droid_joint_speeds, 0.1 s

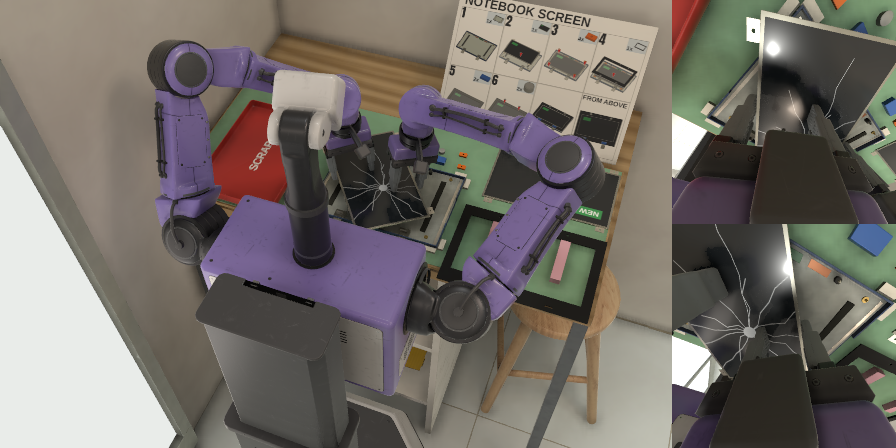R joints 122 26 66 105 -33 -85 57, 431 -33 59, -8 10 -99, 57 -81 -13, 46. L joints 153 15 34 115 -18 -58 98, 433 93 59, 4 -5 -100, 57 -82 7, 72. Torso joints 637. Base. Camera -566 -350 1228, 56 28 -78, 38 -92 -6

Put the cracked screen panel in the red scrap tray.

[0.25, -0.05, -0.15, 0.22, -0.05, 0.37, 0.72, 0.53, -0.25, 0.17, 0.12, -0.19, -0.12, -0.23, -0.64, 0.25, 0.000, 0.000, 0.000, 0.00]
